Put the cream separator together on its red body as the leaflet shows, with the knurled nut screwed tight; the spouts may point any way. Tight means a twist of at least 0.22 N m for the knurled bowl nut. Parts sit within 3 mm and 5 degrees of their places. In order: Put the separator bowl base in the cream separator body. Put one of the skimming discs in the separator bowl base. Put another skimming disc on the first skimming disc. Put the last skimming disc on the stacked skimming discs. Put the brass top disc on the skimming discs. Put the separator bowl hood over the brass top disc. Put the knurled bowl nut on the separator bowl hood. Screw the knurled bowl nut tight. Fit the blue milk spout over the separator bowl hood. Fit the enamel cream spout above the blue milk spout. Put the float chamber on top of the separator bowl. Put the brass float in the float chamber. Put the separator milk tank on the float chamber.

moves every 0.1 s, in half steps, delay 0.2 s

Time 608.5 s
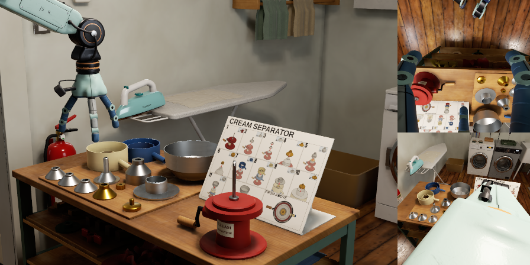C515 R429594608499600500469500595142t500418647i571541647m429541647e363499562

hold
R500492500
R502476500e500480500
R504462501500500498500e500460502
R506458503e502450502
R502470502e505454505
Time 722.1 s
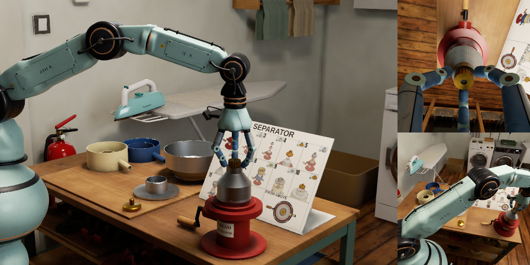C515 R523617614501600502587499550042t500470647i525514647m475514647e439538630

R500500500500392498500
R500498500500392498500
R500500500498392500500
R500502500498392500500
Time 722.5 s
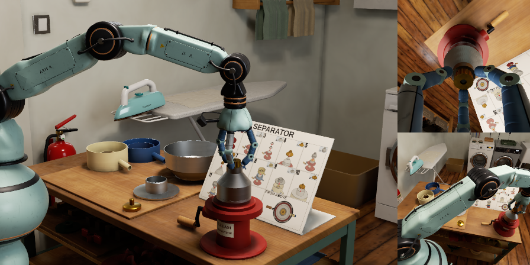C515 R523617614500600502523498597042t500470647i525514647m475514647e439538630

R500500500500394498500
R500498500500392498500
R500500500498392498500
R500500500498398498500
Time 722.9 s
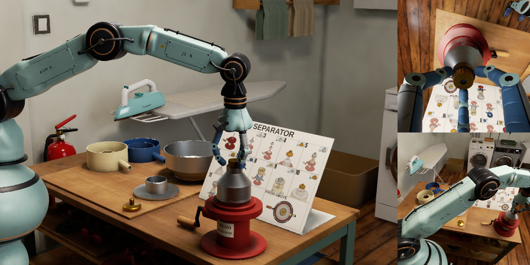C515 R523617614500600502444498583042t500470647i525514647m475514647e440539630

R500500500500438500500
R500500500500478500500
hold
hold
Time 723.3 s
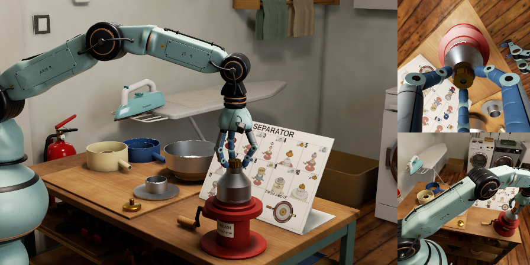C515 R523617614500600502407499538042t500470647i525514647m475514647e440539630

R500500500500502500500t500506500i495497500m505498500
R500500500500506500500
R500500500500516500500t500506500i494497500m505497500
R500500500500532500500t500506500i494497500m505497500
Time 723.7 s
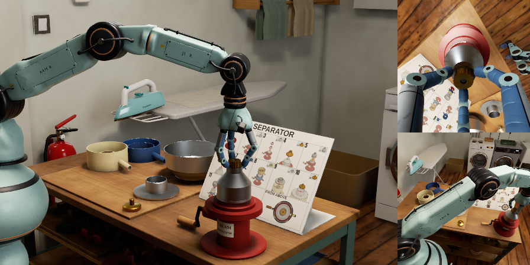C515 R523617614500600502408499538038t500473647i523513647m476513647e439539630

R500500500500562500500t500502500i494497500m505497500
R500500500502588502500t500503499i497499499m502499499
R500502500502600502500t500508496i490495494m509494495
R500502500500602502500t500515493i482491490m516490491
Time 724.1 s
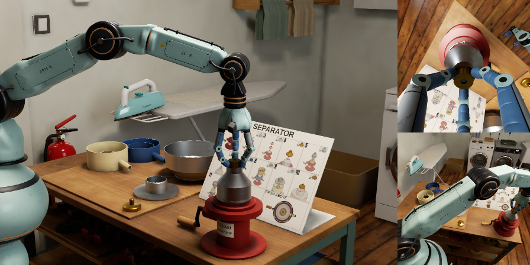C515 R523617614500600502427499568030t500477648i520511648m480512648e439538630

R500500500500602502500t500518492i477488487m521487488
R500498500502602500500
R500498500502602500500i479489488
R500498500500602502500
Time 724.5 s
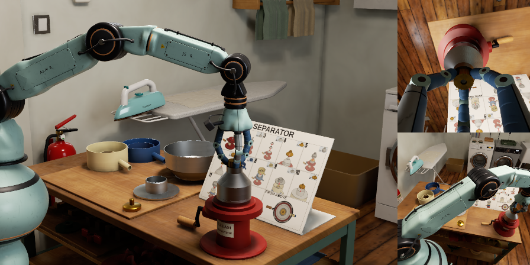C515 R523617614500600502495498600027t500478647i519510647m481511646e440539630

R500498502500602502500
R500498500502600500500
R500498500502600500500
R500498500502602502500
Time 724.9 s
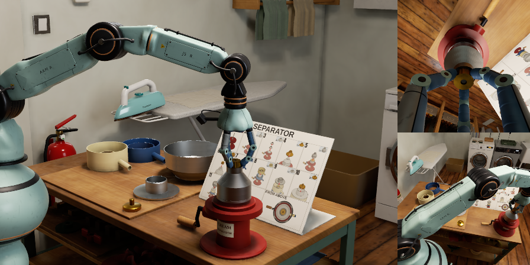C515 R523617614500600501566499575027t500479647i519510647m481511646e440539630

R500498500502602502500
R500498500500602500500
R498498500500602500500
R500498500502600500500i477490488m518485489
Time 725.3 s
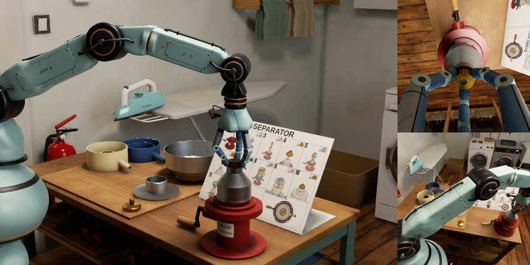C515 R523617614500600502600500507027t500479647i519510647m482512646e440539630

R500498500502600502500
R500498502502602502500i476492488
R500498502502604500500t500517492i474495488m514482489
R498498500500602500500i474499488m513477489
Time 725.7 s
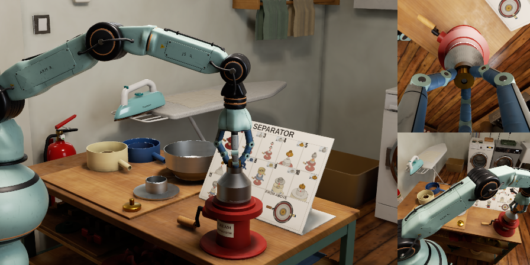C515 R523617614500600502577501436027t500479647i521506647m485515646e440539630

R498498498500604502500i473504489m510472489
R498496498502596502500i473505489m509471489
R498496498500562500500i472507489m508469488
R494498499500524500500
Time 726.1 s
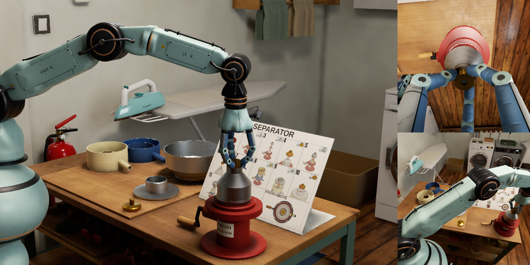C515 R524617614500600502512502401027t500479646i520503646m487519646e440539630

R494498501t501517492i477503490
hold
Rt501516493i477502490m511477490
Rt501502500i488509498m501482496
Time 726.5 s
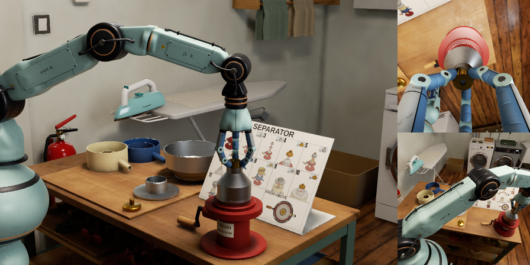C515 R524617614500600502493502400026t500478647i518506646m483515646e440539630

Rt500469505i520522506m475503505
Rt500435496i558537497m446527499
Rt500422481i577540482m431542485
Rt500448481i559529478m445537478
Rt500472482i530515481
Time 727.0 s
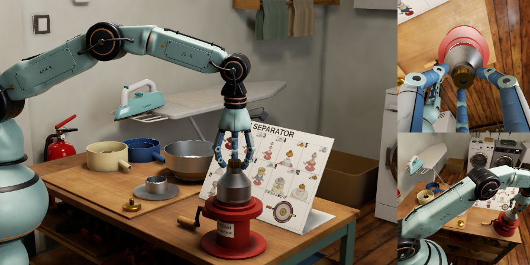C515 R523617614500600502493502400075t500449652i535526652m461518652e439539630

Rt500489491i511505490m486508488
Rt500490492m494503495
hold
hold
